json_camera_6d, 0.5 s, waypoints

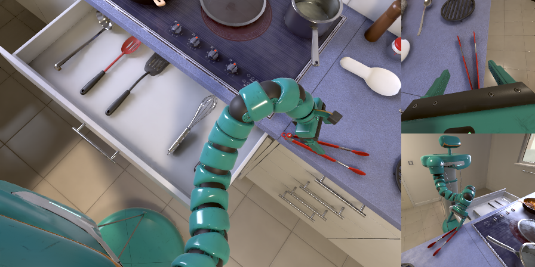R 358 6 876, 63 47 62, -34 88 -32, 90. Camera 1054, 6 -32 -94
{"arm": {"position": [0.358, 0.006, 0.876], "rotation": [0.699, 0.006, -0.715, -0.338, 0.884, -0.323], "gripper": 0.090}}

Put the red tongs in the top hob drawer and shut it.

{"arm": {"position": [0.396, 0.053, 0.944], "rotation": [0.731, 0.040, -0.681, -0.352, 0.878, -0.325], "gripper": 0.090}}
